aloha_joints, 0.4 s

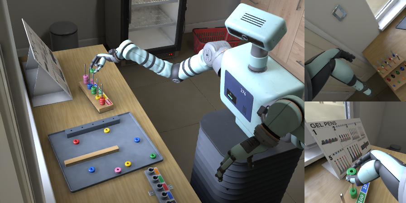R joints 16 41 28 104 44 -85 104, 528 -558 170, 68 18 -71, 26 -97 0, 12, tips 14 22 105, 13 56 106, 6 38 54. L joints 5 104 45 111 134 -108 66, 404 389 426, 0 0 -100, -100 0 0, 81, tips 13 10 103, 18 -89 104, 3 -90 105. Torso joints 208. Base. Camera 889 870 1137, -34 -71 -62, -92 39 6
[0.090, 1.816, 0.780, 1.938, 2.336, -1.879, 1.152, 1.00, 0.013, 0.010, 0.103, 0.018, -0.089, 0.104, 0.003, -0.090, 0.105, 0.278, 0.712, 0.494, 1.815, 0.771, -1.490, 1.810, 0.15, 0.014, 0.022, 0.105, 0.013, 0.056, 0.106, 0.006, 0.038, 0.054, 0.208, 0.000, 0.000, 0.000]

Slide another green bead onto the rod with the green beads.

[0.090, 1.816, 0.779, 1.938, 2.336, -1.878, 1.152, 1.00, 0.013, 0.010, 0.103, 0.018, -0.089, 0.104, 0.003, -0.090, 0.105, 0.255, 0.690, 0.484, 1.804, 0.735, -1.435, 1.791, 0.00, 0.014, 0.028, 0.103, 0.014, 0.050, 0.104, 0.006, 0.038, 0.055, 0.208, 0.000, 0.000, 0.000]
